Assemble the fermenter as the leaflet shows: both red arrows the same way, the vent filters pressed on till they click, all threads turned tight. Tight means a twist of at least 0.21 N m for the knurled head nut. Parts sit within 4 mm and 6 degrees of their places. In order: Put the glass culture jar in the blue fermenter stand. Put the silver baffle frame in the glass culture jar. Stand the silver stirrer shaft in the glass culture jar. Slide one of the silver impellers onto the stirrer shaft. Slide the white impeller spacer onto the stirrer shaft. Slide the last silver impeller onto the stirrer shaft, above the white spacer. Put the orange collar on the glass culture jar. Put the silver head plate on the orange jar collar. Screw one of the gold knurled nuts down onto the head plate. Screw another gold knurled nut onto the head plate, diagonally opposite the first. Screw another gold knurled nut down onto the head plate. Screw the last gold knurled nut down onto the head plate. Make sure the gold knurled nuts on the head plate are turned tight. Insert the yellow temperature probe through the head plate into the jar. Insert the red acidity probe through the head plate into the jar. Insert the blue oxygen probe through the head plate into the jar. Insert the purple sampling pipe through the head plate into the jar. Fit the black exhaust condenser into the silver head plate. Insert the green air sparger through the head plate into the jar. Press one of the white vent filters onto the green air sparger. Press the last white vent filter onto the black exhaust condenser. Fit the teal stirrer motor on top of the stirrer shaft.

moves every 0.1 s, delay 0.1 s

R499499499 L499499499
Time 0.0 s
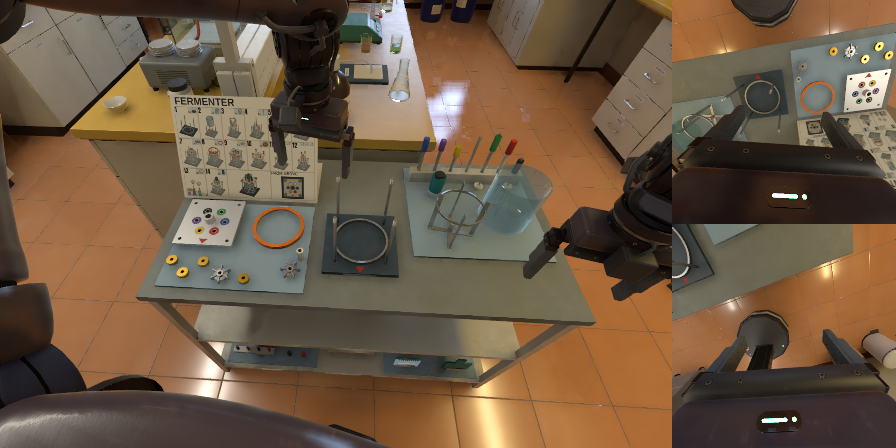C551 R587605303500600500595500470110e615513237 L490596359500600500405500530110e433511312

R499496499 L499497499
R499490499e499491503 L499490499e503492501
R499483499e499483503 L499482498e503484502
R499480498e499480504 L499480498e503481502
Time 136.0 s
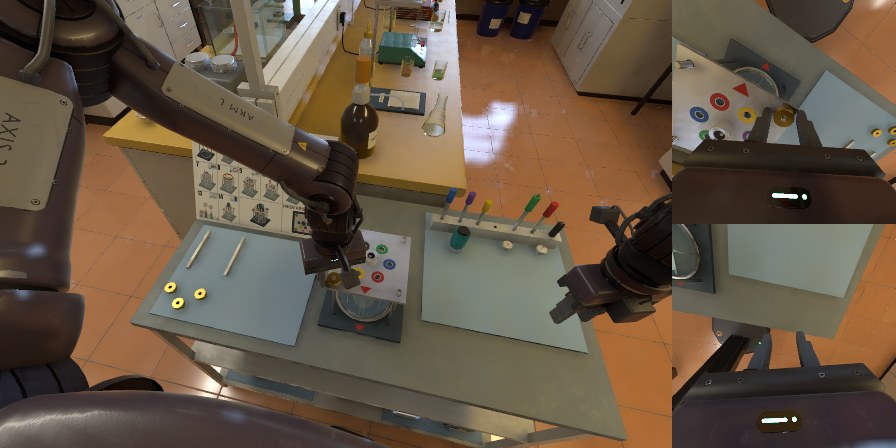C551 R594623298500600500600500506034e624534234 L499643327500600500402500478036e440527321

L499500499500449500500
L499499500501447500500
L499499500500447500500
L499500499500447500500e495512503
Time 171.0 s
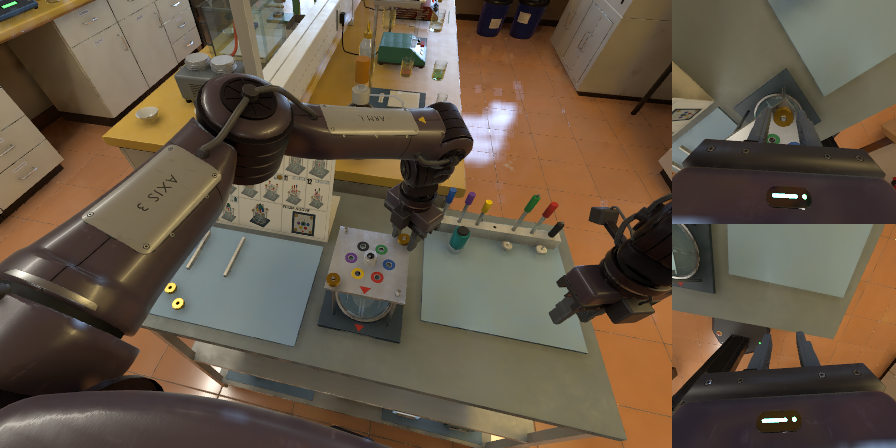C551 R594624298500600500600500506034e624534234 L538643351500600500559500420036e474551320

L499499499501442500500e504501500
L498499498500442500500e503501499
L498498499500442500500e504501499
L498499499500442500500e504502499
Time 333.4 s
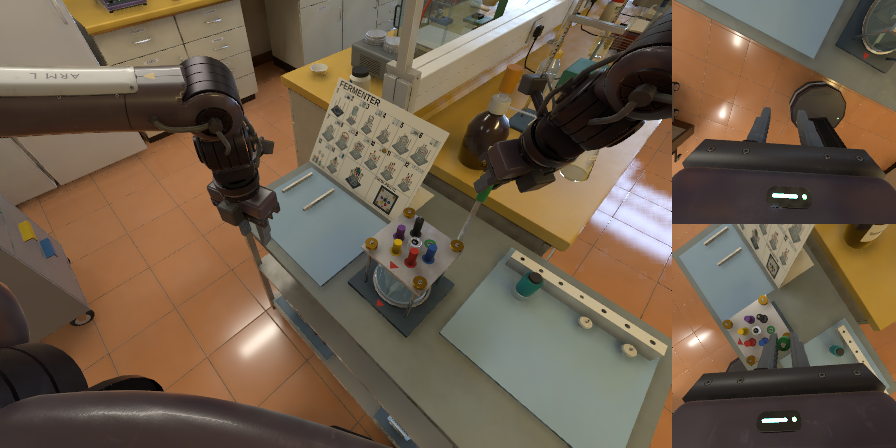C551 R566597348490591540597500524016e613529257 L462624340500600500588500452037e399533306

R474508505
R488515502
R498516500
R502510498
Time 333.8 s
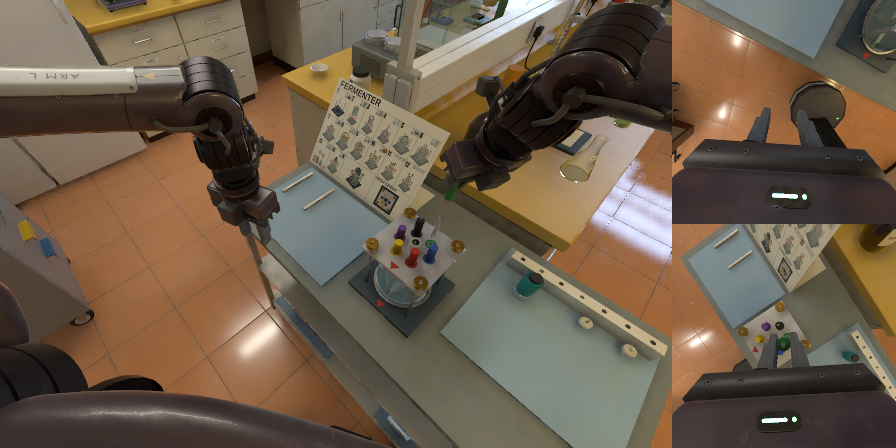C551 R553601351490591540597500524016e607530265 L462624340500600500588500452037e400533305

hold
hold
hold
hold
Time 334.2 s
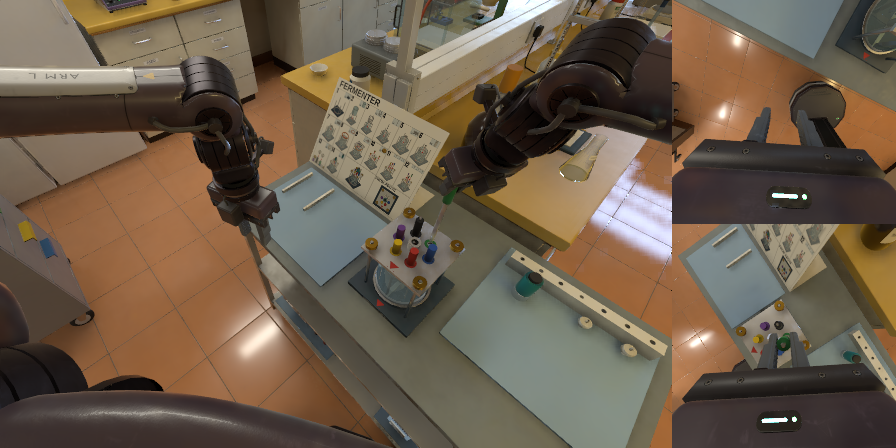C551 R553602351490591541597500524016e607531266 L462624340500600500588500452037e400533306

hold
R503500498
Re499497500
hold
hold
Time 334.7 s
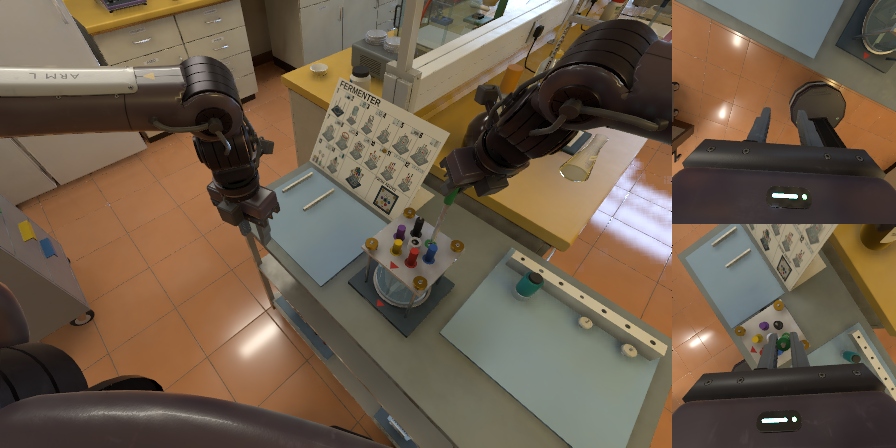C551 R553603351490591540597500524016e607530265 L462624340500600500588500452037e400533306

hold
hold
R501501498
R501503498
R501504499
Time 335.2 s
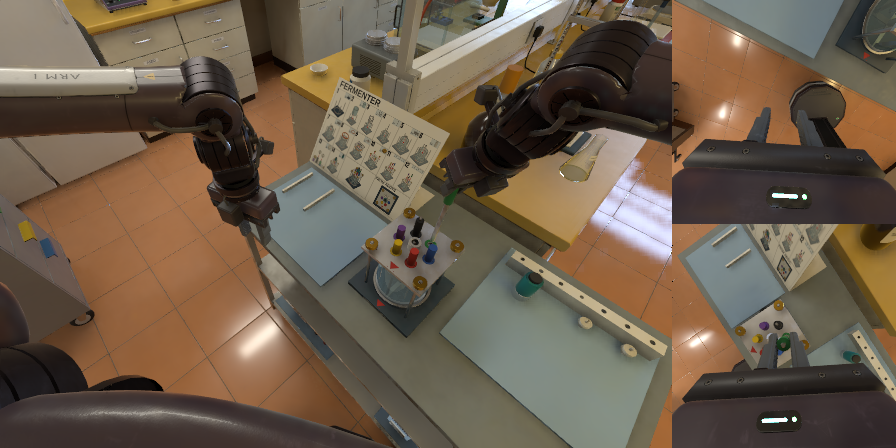C551 R553603351490591540597500524016e607530265 L462624340500600500588500452037e400534306

R500505499
R500505498
R500504498
R501504498
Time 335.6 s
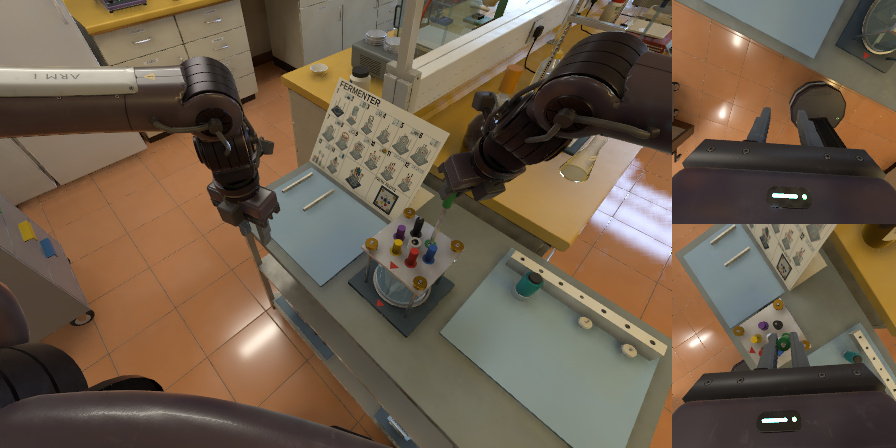C551 R553605351490591540597500524016e607531265 L462624340500600500588500452037e400534306

R501504498
R501504499
R500504499
R500502498
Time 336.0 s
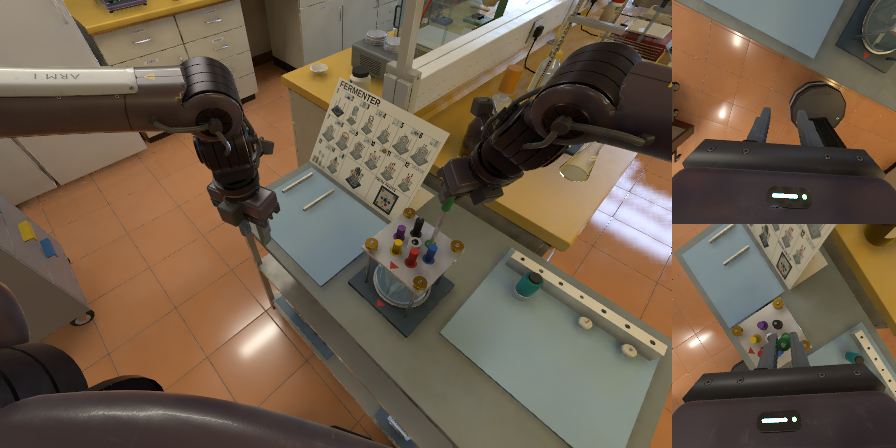C551 R553607351490591540597500524016e607533266 L462624340500600500588500452037e400534306

hold
hold
hold
R501508499
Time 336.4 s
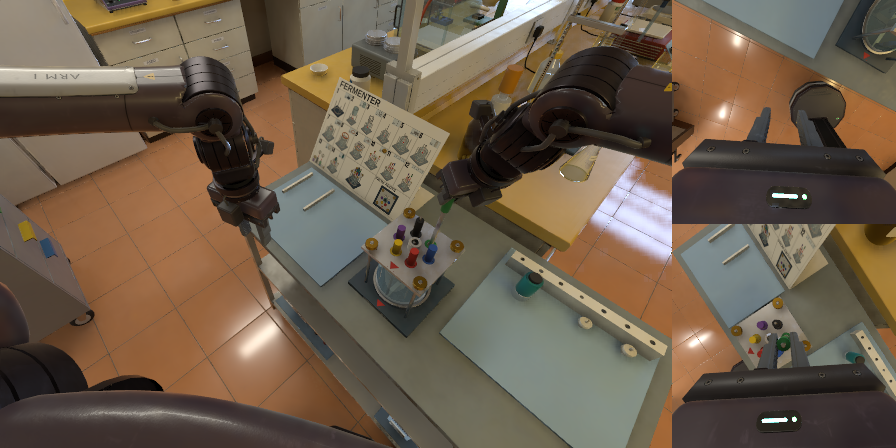C551 R553608351490591540597500524016e607533266 L462624340500600500588500452037e400534306

R501518499
R500523498
R500525498
R500526499e497511506
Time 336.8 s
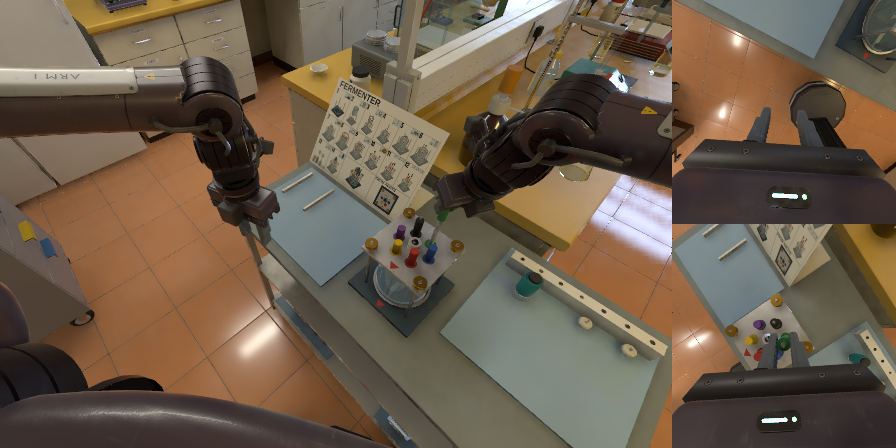C551 R553617351490591540597500524016e608536267 L462624340500600500588500452037e400534306

R501526499
R501525498
R501525498
R501523498
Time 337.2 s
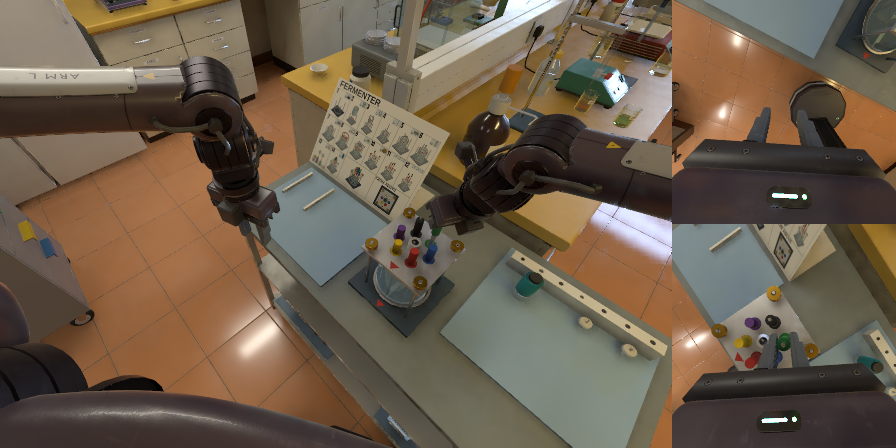C551 R553629351490591540597500524016e607542268 L462624340500600500588500452037e400534306

R500520498
R500514499
R501509499500500500510
R500504498e497500503
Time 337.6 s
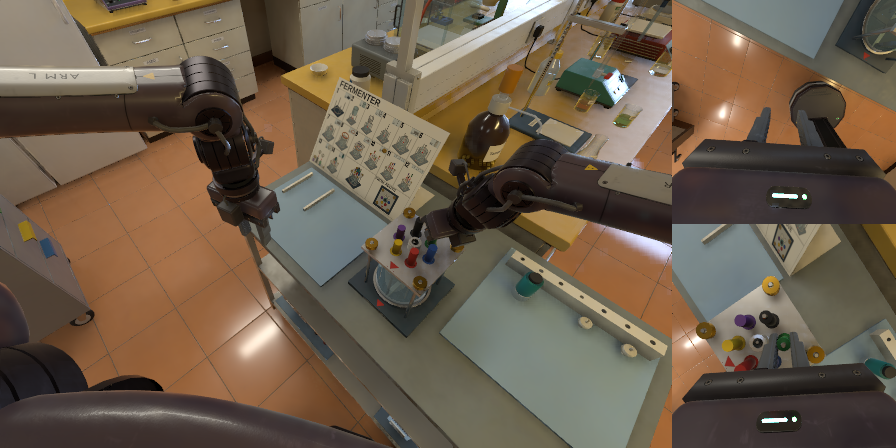C551 R553637351490591540597500524016e607547270 L462624340500600500588500452037e400533305

R500501498
hold
hold
hold
R501489499
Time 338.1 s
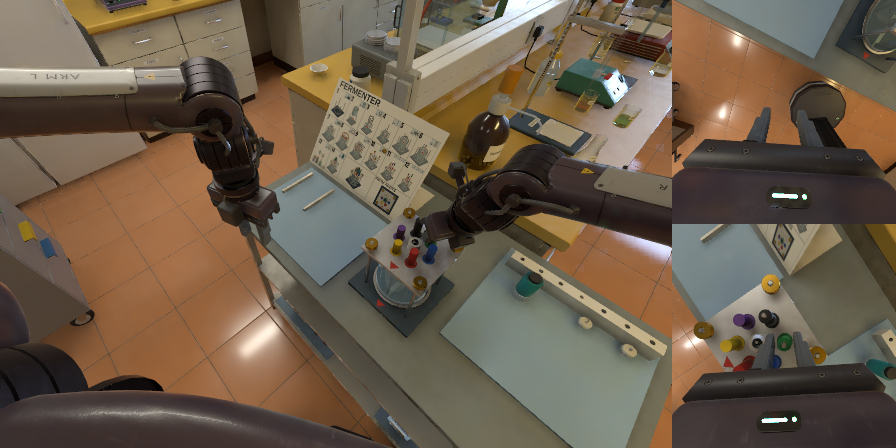C551 R553638351490591540597500524026e607547270 L462624340500600500588500452037e400534306

R501478499
R500472498
R501470498
R508468496500503500500
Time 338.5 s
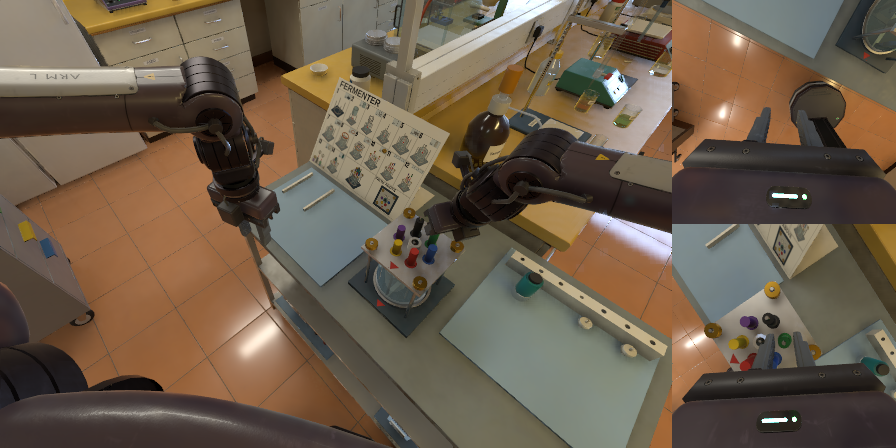C551 R553630351490591541597500524026e607543269 L462624340500600500588500452037e400534306

R518472494500506500503e507486489
R534494488500510500500e513495484
R548516484500515500505e519508479
R554527482500517500500e520514477
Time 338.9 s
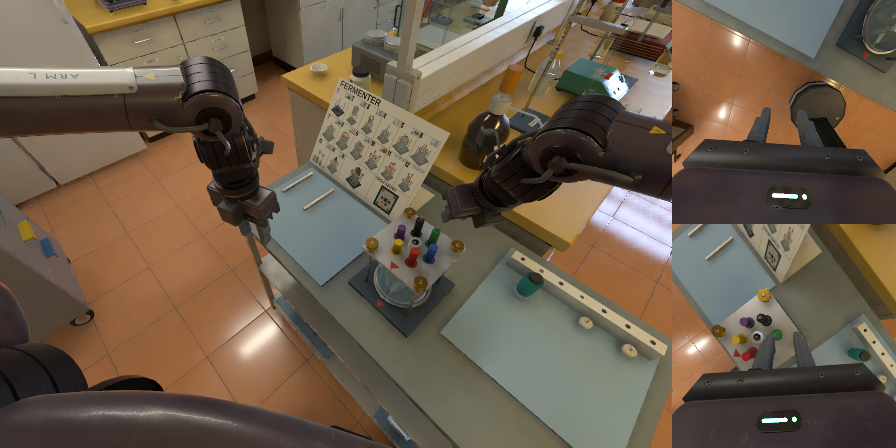C551 R562621348494591541599500515026e612538263 L462624340500600500588500452037e400534306

R556528482500517500503e518514477
R554528482500516500500e516513477
R553527482500516500500
R553527481500517500500
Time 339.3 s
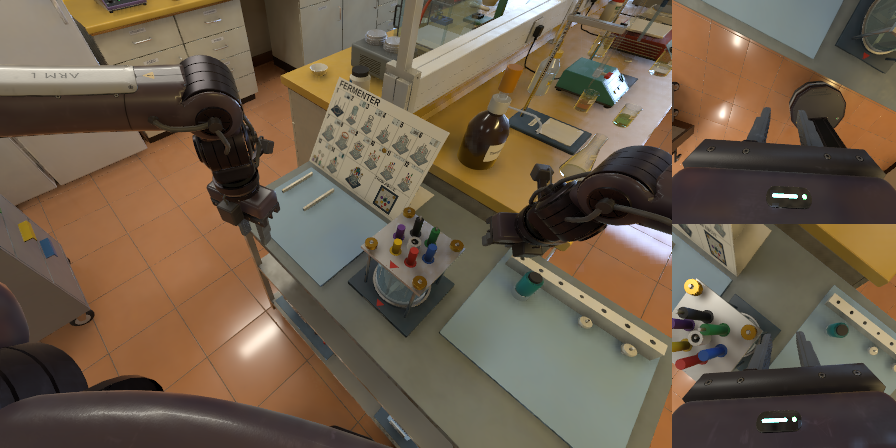C551 R585633341504591542599500489034e620544252 L462623340500600500588500452037e399533306

R554527481501517499505
R554527482501517499500e507511483
R554527482500517500500e505510487
R553526482500517500500e504510490
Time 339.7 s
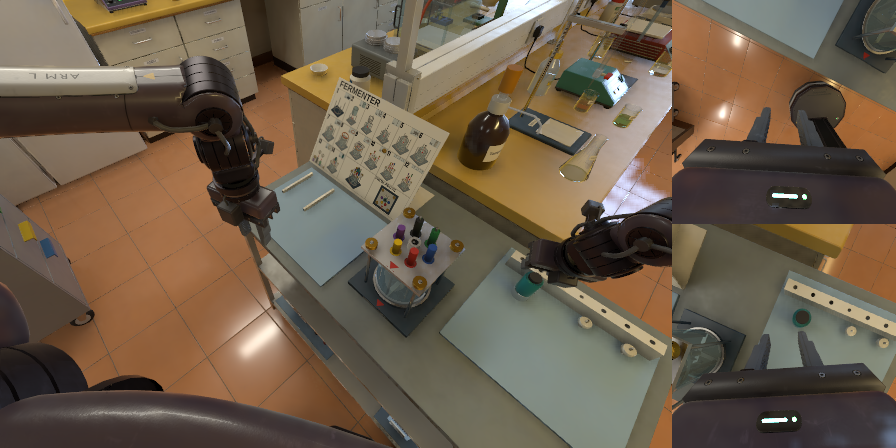C551 R607644333514591540594500467039e625550242 L462624340500600500588500452037e399534306

R553527481500517500505e503510492
R553526481500517500500e501510496
R552526481500516499500
R544524484501514499500
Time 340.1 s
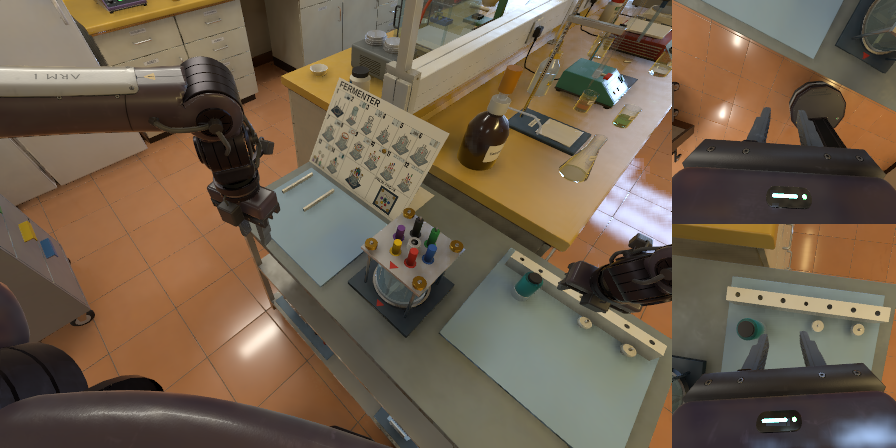C551 R634658324525591534581500441044e626555237 L462624341500600500588500452037e399534306

R534522488501511500500
R520520492500507500500
R507516496
R501509499
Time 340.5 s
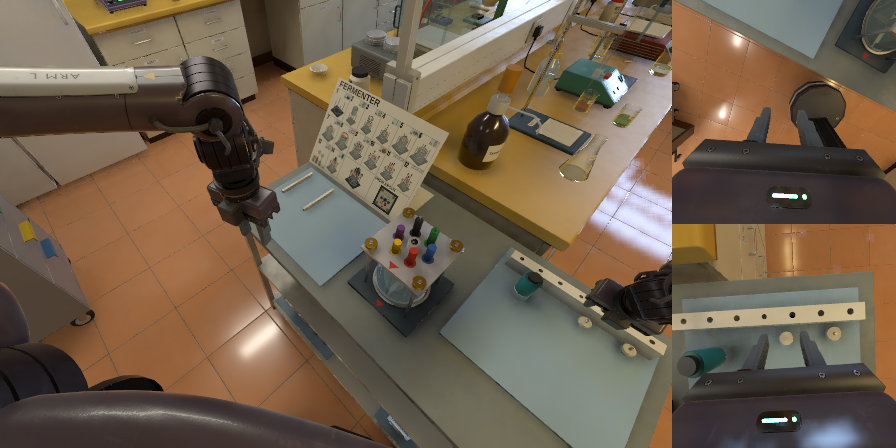C551 R649669319530591529569500428044e625560238 L461623341500600500588500452037e399534306

hold
hold
hold
hold
hold
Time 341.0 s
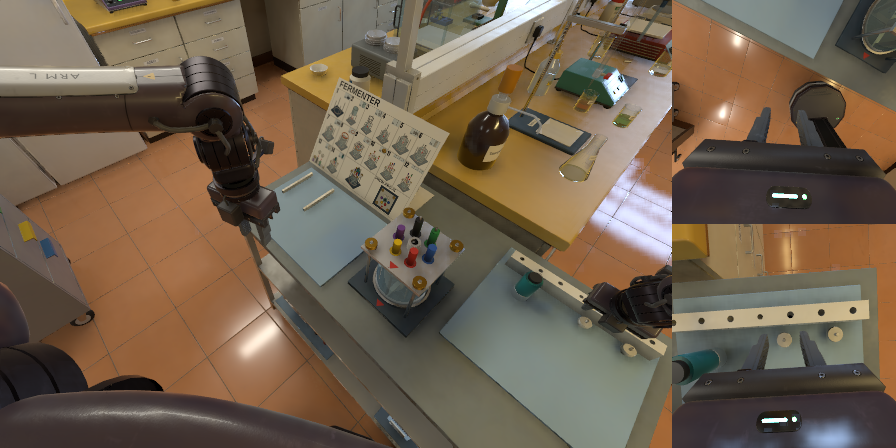C551 R650671319530591529569500428044e625561239 L462624340500600500588500452037e399534306

R498499499
hold
hold
R499498499
hold
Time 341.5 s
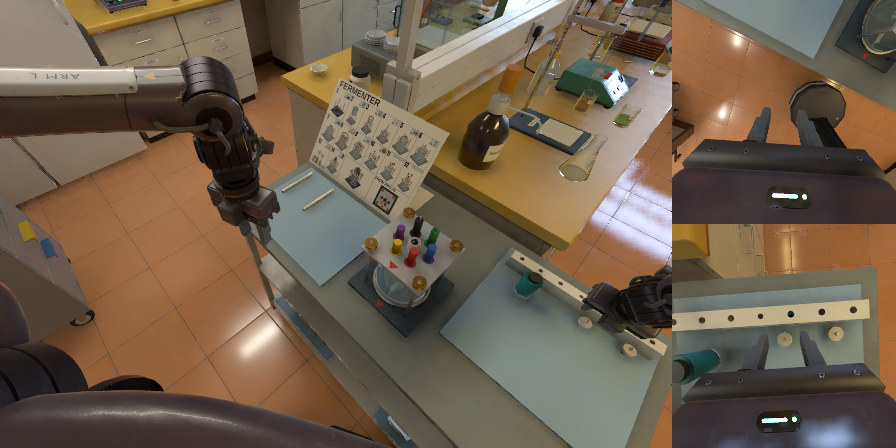C551 R649671319530591529569500428044e625561239 L462624340500600500588500452037e399534306

R499499500
R499504500
R500512500
R500518500e494508513
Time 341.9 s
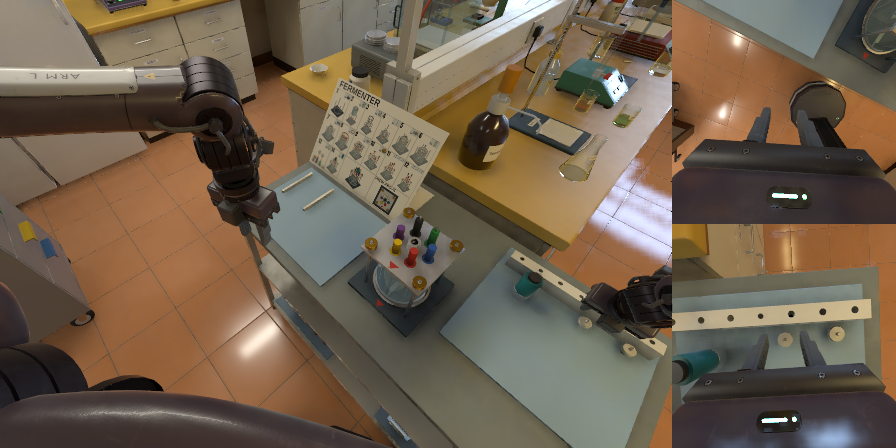C551 R649672319530591529569500428044e625562239 L462624341500600500588500452037e399534306

R499520500
R499519499
R499516498
R499509499
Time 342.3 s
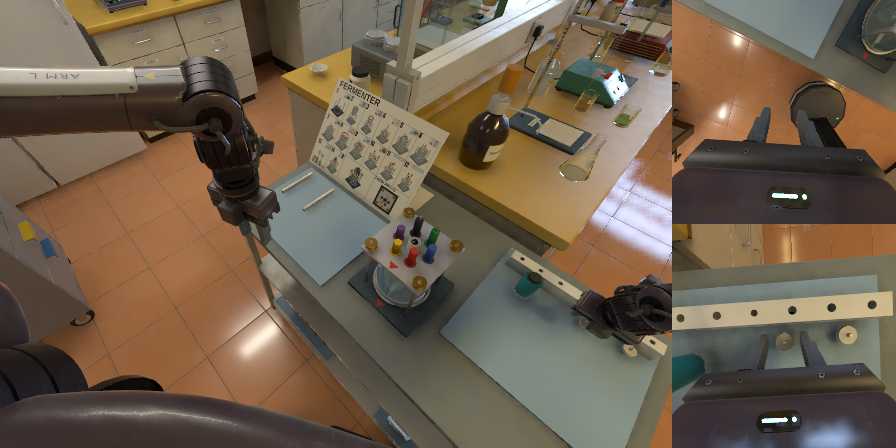C551 R649682319530591529569500428044e623566243 L462624340500600500588500452037e399533306

R500503499
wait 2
R499499499500500500460
R499499499500500500460
R499498500500500499460
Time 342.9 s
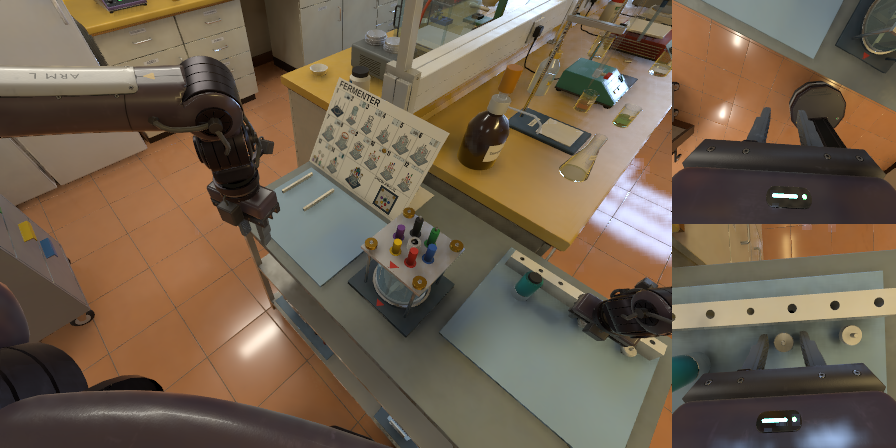C551 R649684319530591529569500428044e622568244 L462623340500600500588500452037e399533306

R499498500500500499460
R499499499500500500472
hold
hold
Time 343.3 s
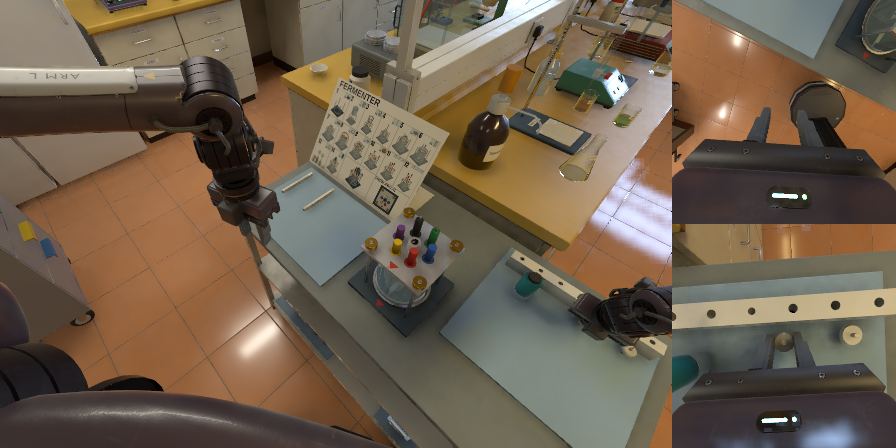C551 R649684319531591529569499428026e622568244 L462623340500600500588500452037e399533306

hold
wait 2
R499488499
R497476500
R486469504500496500500e505483494
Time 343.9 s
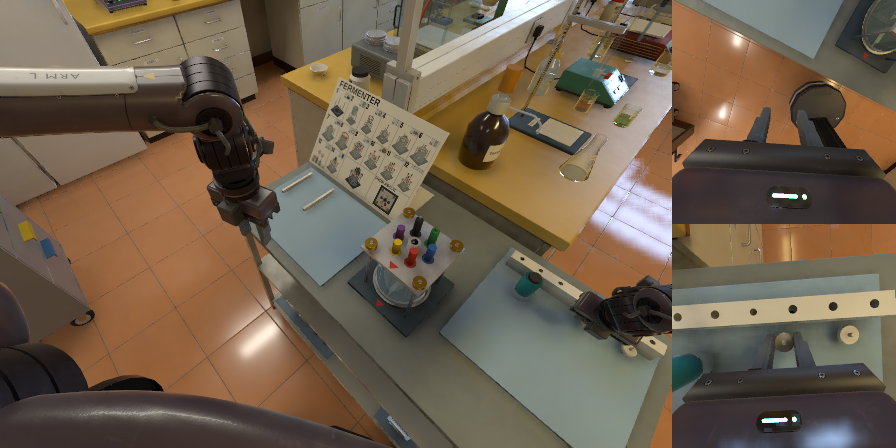C551 R649680319531591529569500428026e623567243 L461624340500600500588500452037e399534306

R471465509500491500500e504481497
R458464513500487500500e503481498
R450465515500485500500
R446465517500484500500
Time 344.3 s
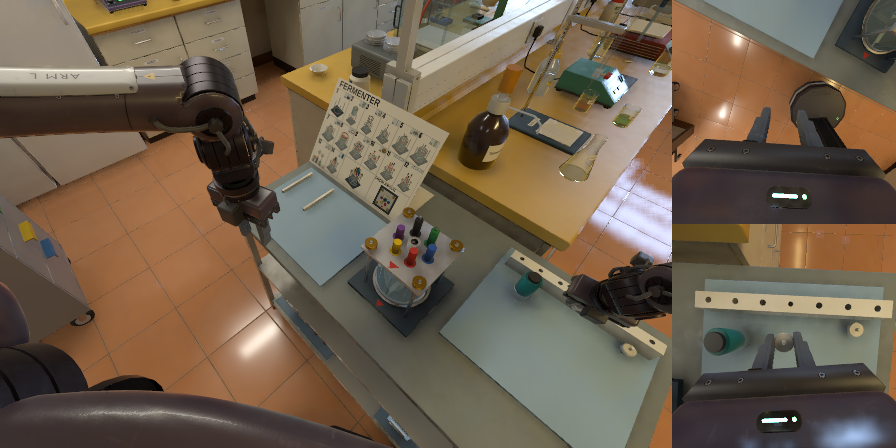C551 R635665324526590534579500439026e625558240 L462624341500600500588500452037e399534306

R446465517500483500500
R446465516500483500500e495485513
R446465516500483500500
R446464517499483500500
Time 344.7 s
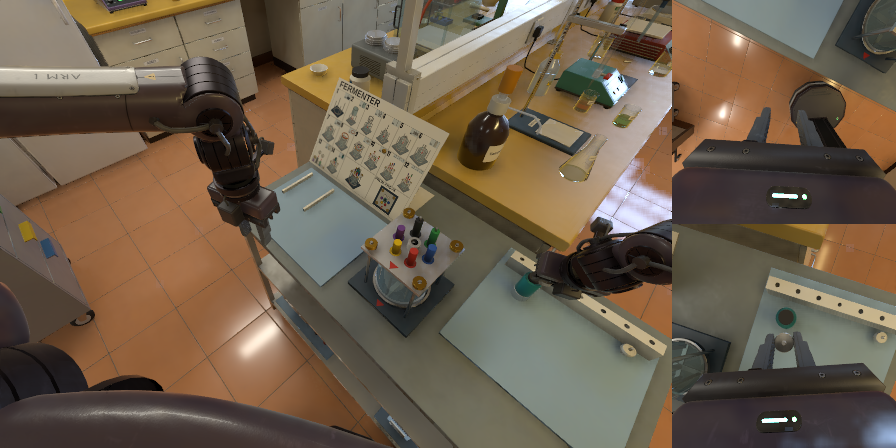C551 R614652331518590539591500459026e625552242 L462624340500600500588500452037e399534306

R446465516499484501500
R446465516500484501500e488486523
R446465516500483500500e485482525
R446464516500483500500e483484526
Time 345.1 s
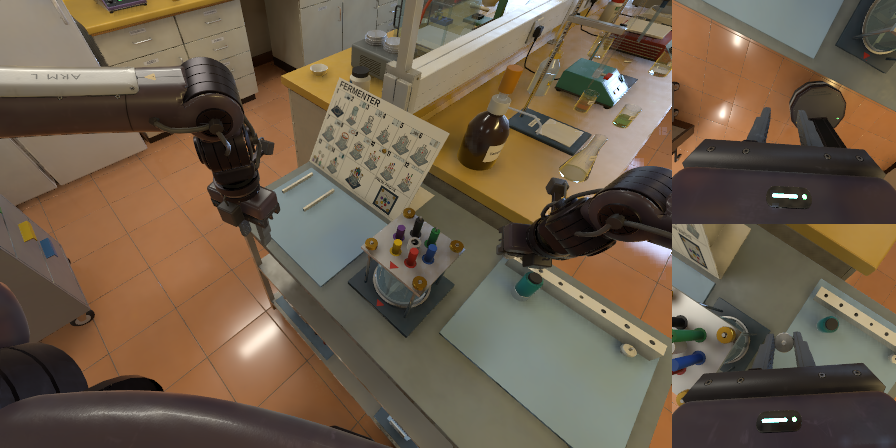C551 R590636339507591542599500483026e621546250 L462624340500600500588500452037e400534306

R446464515500484500500e481485526
R447465515500484500500e478485527
R449468515500484500500e477485525
R459482511500487500500e480491521
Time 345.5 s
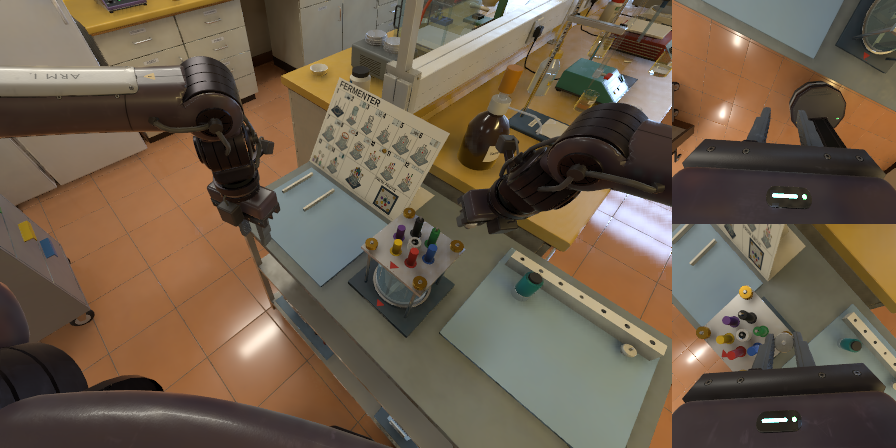C551 R566621347497591542600500509026e613539261 L462624340500600500588500452037e400534306

R472497507500491501500e485499516
R486509503500495501500
R498515500
R501510499
